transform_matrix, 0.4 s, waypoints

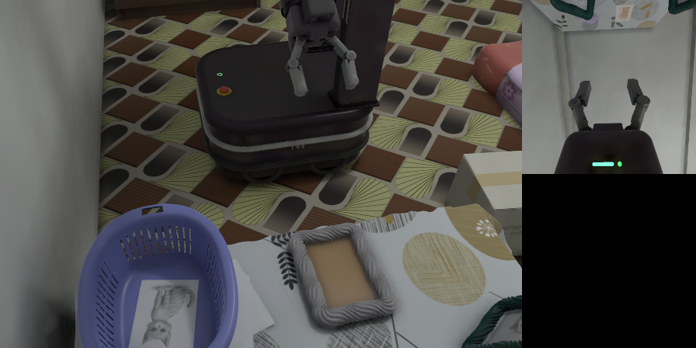R 183 900 432, -2 82 -57, -100 -3 0, 52. Camera 366 1378 773, -15 -70 -70, -98 21 0
matrix: 0.017 -1.000 -0.021 0.183 -0.574 -0.027 0.818 0.900 -0.819 -0.002 -0.574 0.432; gripper: 0.052

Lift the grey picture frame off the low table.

matrix: 0.019 -1.000 -0.021 0.183 -0.574 -0.028 0.819 0.899 -0.819 -0.003 -0.574 0.338
